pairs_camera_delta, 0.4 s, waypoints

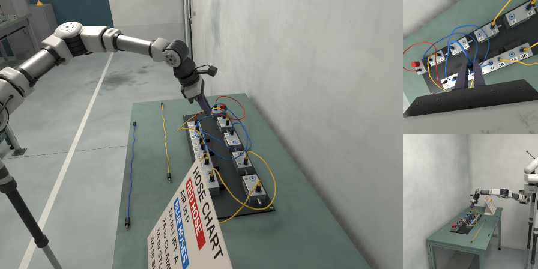R 20 -87 931, 44 71 54, -5 62 -78, 12. Base. Camera 648, -2 -84 -55

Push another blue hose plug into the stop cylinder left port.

position x=+95 y=+84 z=-95 rotation rx=-3.4 ry=-2.2 rz=-25.9 grip=-12 | base forward=+0 left=+0 turn_left=+0.0
